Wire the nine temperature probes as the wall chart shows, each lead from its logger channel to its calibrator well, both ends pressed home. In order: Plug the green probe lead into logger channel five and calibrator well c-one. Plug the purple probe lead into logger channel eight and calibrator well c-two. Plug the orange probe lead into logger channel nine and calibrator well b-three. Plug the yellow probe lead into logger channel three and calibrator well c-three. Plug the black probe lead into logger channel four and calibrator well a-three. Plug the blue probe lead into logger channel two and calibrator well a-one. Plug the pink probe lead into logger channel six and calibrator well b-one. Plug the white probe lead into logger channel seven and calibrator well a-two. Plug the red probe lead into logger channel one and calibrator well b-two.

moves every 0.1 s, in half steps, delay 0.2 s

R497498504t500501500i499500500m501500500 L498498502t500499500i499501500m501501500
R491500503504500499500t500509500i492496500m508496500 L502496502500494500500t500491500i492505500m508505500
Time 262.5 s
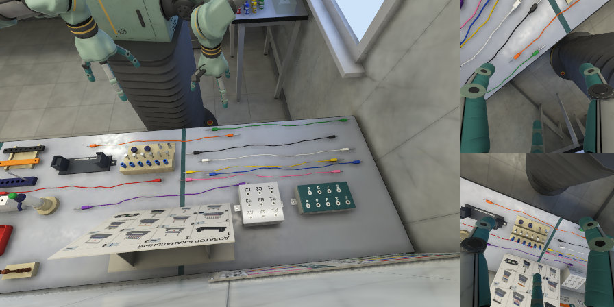C563 R413614372500600500600500494142t500418647i571541647m429541647e344569375 L487639387500600500400500505142t500582647i571459647m429459647e536554430

R481502503511500498500t500512500i490494500m510494500 L508496501502484502500t500488500i490506500m510506500
R465506502525498494500t500511500i491494500m509494500 L520494499507462507500t500489500i490506500m510506500
R448508505542496489500t500508499i491495499m509495499 L535494500512438514500t500492500i491505500m509505500
R432510508567496479500t500506500i491495500m509495500 L547492500519414521500t500494500i490505500m510505500
R422510515585498466500t500505500i491495500m509495500 L551488499524398528500t500495500i490505500m510505500
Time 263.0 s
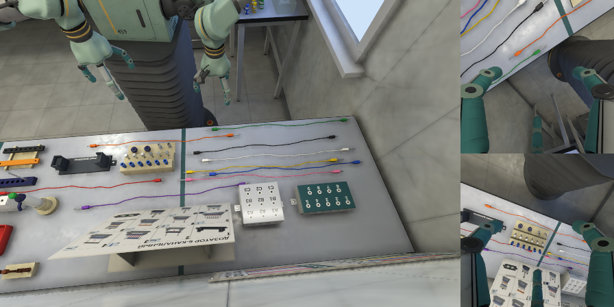C563 R409615373502599510600498495123t500430647i560535647m440535647e341571375 L489639387497600502400497491123t500570647i560465647m440465647e538555431

R420508517598502452500t500506500i490494500m510494500 L545486496527394533500t500495500i490505500m510505500
R422506517602506438500t500507500i490494500m510494500 L536484490526400537500t500493500i490506500m510506500
R423504509598512428500t500508500i490494500m510494500 L523484484524410537500t500492500i490506500m510506500
R423506501591520418500t500508500i490494500m510494500 L512484480522420538500t500492500i490506500m510506500
R420508490580530412500t500508500i490494500m510494500 L499484473521428542500t500492500i490506500m510506500
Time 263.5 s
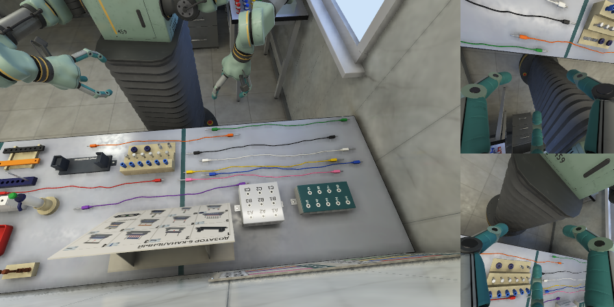C563 R395617377527572564596475487098t500439647i548528647m452528647e322593375 L498637386471595508431485429098t500562647i547472647m453472647e547571443

R420510482569540408500t500508500i490494500m510494500 L489486468518432546500t500492500i490506500m510506500
R428510471554554412500t500508500i489494500m511494500 L481488460518436550500t500491500i490506500m510506500
R441506465540564422500t500511500i489494500m511494500 L473492457515438551500t500489500i489506500m511506500
R457502458529570438500t500512500i489494500m511494500e453604597 L470494452513442553500t500488500i489507500m511507500
R471498454524570455500t500512500i489494500m511494500 L470496448514444551500t500488500i489507500m511507500
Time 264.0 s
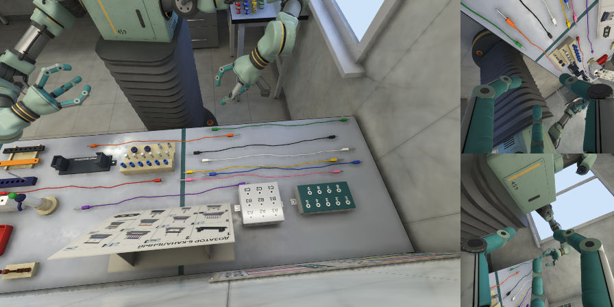C563 R378617373572487569549439438065t500452647i532518647m468518647e303630391 L496633377436576494493487401065t500548647i532481647m468481647e551584448

R482496450521566471500t500512500i495497500m505497500 L471496444514448549500t500487500i495503500m505503500
R493496448521562483500t500513500i495497500m505497500 L471498442516452547500t500487500i495503500m505503500
R499498447521558494500t500512500 L471500442518454548500t500487500
R505502448522554500500t500505498i491494496m509494496 L469500442522456548500t500489496i484509493m516509493
R507504448521550506500t500517492i476486486m524486486 L467502442526458549500t500496499i499500499m501500499
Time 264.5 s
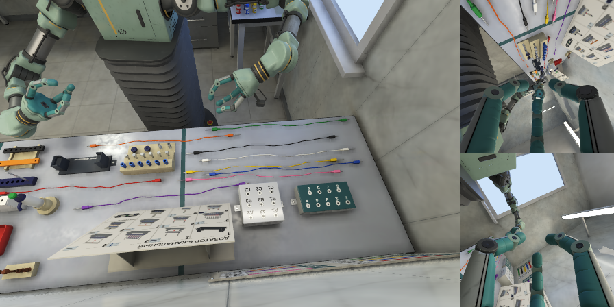C563 R374616360587456521493445416035t500471647i521512647m479512647e293646410 L489632363418549471536505407035t500528647i521488647m479488647e552589449

R511508449523548508500t500505498i494496497m506496497 L466502441528460549500t500499500
R513510449523546510500t500513495i488493493m512493493 L464502441532462552500i507496503m493496503
R514512452525544510500t500494505i513508507m487508507 L463502443535464555500
R512512451522542512500t500494504 L463502445537468557500
R510512453523542510500 L463504447539470557500
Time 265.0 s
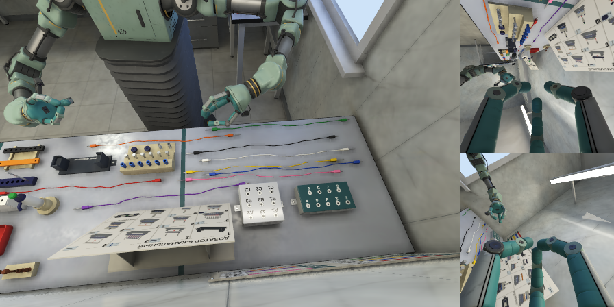C563 R376618347590461480463459416003t500486642i507503640m493503640e288649419 L482632349416525452554542427027t500522646i518489646m482489646e552601443

R508512455521542510500 L462504449543472556500
R506510456519542509500 L462504451547474557500
R506508456516542511500 L462504451549476557500
R504508456514542511500 L463504453549478557500
R506508454514542511500 L465504453549480555500
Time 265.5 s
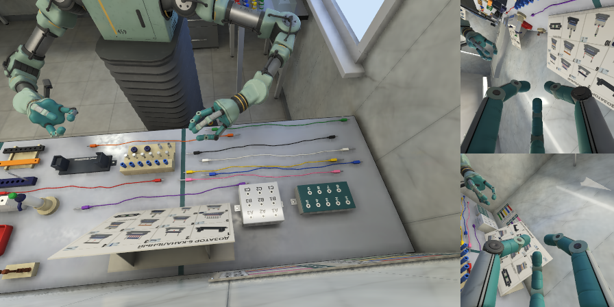C563 R379621335580473447441469426028t500478647i519511647m481511647e286648420 L474633336421506439538583459028t500522646i519489647m481489647e550616436

R506510454514542513500 L466502451552480554500
R506512454513540518500 L466500449554478550500
R508516453512540524500 L466498448555478546500
R514518452515536531500 L469498444554476540500
R519520448518534540500 L472496440553472534500
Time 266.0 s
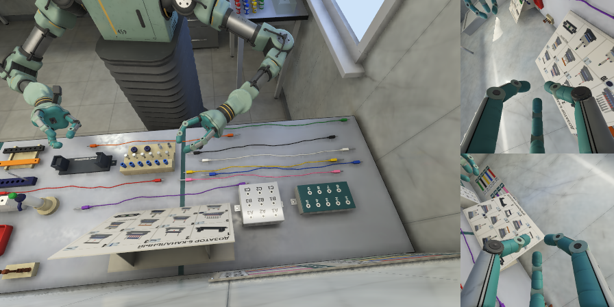C563 R380624324562488422423468444028t500478647i519511647m481511647e289645414 L467634324431502428502600501028t500522646i519489647m481489647e545625427

R521520451520528548500 L476494437553470523500
R520520455521522556500 L480494440549468512500
R517516462522516563500 L483494448545470498500
R514512468523510565500 L483498458543474487500
R508508475527506568500 L485496469541478477500
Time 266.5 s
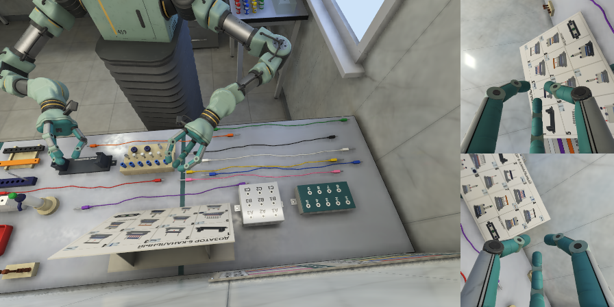C563 R384630312542517411426449456028t500478647i519511647m481511647e296633398 L462635309446520418477590537028t500522646i519489647m481489647e540621413

R505506481529502570500e551390438 L488498476540482470500
R502502486530498570500 L489496484537484462500
R499502492532494571500 L492496490538488458500
R498500498535492567500 L494492497534490453500
R499500504534492561500 L500490500532492455500
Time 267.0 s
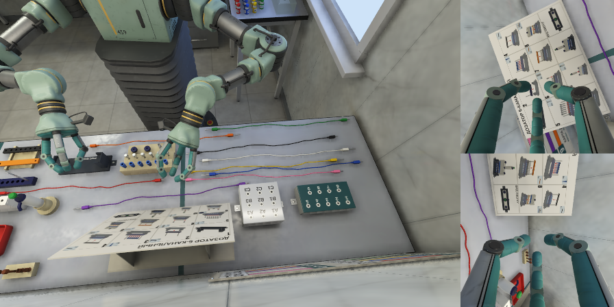C563 R385633306521551417459427445028t500478647i519511647m481511647e307611383 L459636302467553422487579560028t500522646i519489647m481489647e532609398

R501498506528492548500 L500488500525494462500
R503498509521494534500 L502488500517494472500
R501498506513496518500 L500492502509496483500
hold
L499496504
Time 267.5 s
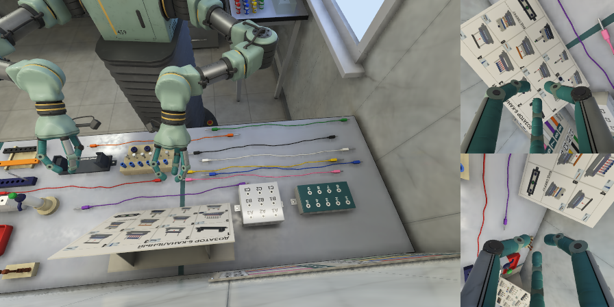C563 R385634307500572431492431428028t500478647i519511647m481511647e319594376 L460635302489574434504567574028t500522646i519489647m481489647e522597386

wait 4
R497496504
R497496506 L497494504
L495494505
hold
hold
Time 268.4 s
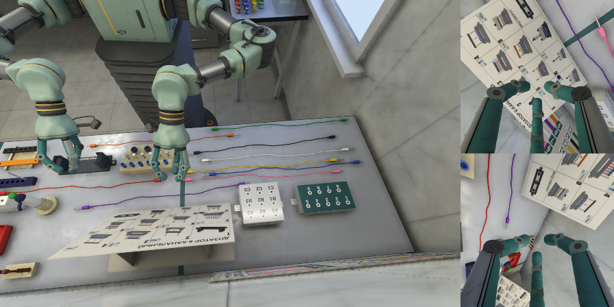C563 R385634307500573432493432427028t500478647i519511647m481511647e321592376 L461635302491575435505566575028t500522646i519489647m481489647e520595385

hold
B500501501
B499506504
B498515510
B497527517
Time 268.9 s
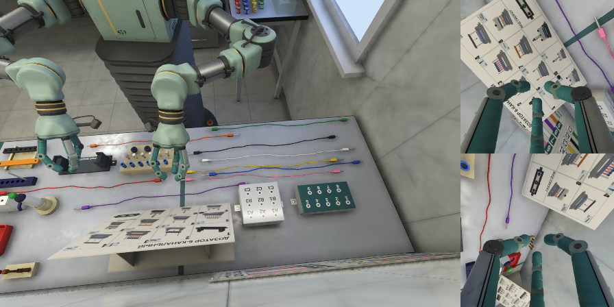C563 R385634307500573432493432427028t500478647i519511647m481511647e321592376 L460635302491575435505566575028t500522646i519489647m481489647e520595385

L511498504 B496537524
B495546530
B493553535
B492559538
B491563541
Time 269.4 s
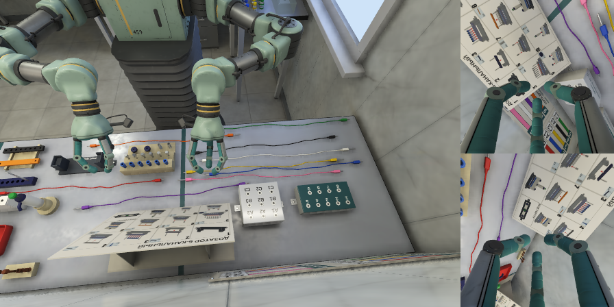C563 R415634307505574432499432426028t500478647i519511647m481511647e342592371 L490635308496575434499566575028t500522646i519489647m481489647e540595394

B491565542
R499496504 B491566543
B492564542
B492560540
B493554536
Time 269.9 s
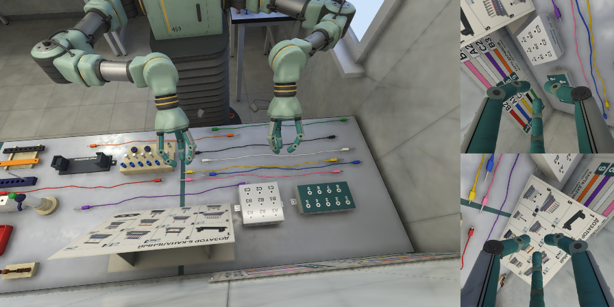C563 R471634314515573434510432427028t500478647i519511647m481511647e388592367 L546635326506575434488566574028t500522646i519489647m481489647e582595418

B494547531
B495539525
B497529519
R494498499500500500500 B498519512
R494498499
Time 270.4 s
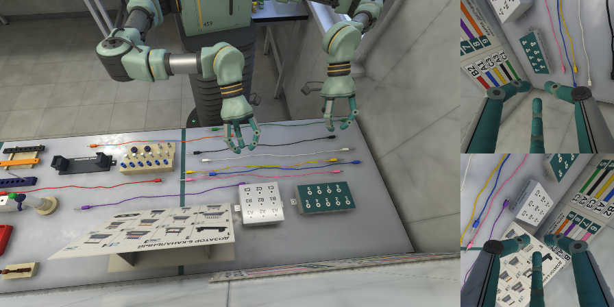C563 R513634325522573436518432429028t500478647i519511647m481511647e427592368 L586635345513575435480566572028t500522646i519489647m481489647e613595441

hold
hold
hold
hold
hold
